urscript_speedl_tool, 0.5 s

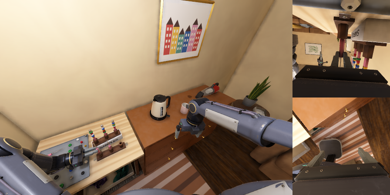R 232 504 318, 1 100 0, 100 -1 5, 110. L -335 666 314, 87 19 45, -46 0 89, 13. Base. Camera 1567, 0 60 80, 100 0 0

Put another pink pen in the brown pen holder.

speedl(in_tool([0.000, 0.000, 0.000, 0.00, 0.00, 0.00]), a=5) # right
rq_move(0) # right
speedl(in_tool([0.021, 0.001, 0.004, 0.00, 0.00, 0.00]), a=5) # left
rq_move(254) # left
set_base([0.000, 0.000, 0.000])
